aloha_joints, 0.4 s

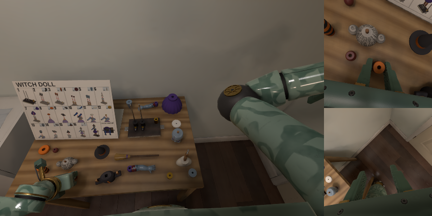R joints 69 -12 59 128 10 -162 -173, 354 -476 374, 28 -18 -94, -51 -86 1, 52. L joints 5 72 -62 119 11 -57 -70, 289 366 41, 49 8 -87, 18 -98 2, 25. Torso joints 390. Base. Head -3 52. Camera 124 -4 680, 61 -4 -79, -6 -100 0
[0.087, 1.262, -1.088, 2.082, 0.198, -1.002, -1.226, 0.22, 1.206, -0.207, 1.028, 2.231, 0.180, -2.824, -3.023, 0.47, 0.390, 0.000, 0.000, 0.000, -0.057, 0.908]

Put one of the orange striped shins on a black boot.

[0.237, 1.247, -1.038, 2.264, 0.498, -1.233, -1.365, 0.00, 1.206, -0.207, 1.027, 2.231, 0.179, -2.823, -3.023, 0.47, 0.390, 0.000, 0.000, 0.000, -0.058, 0.908]
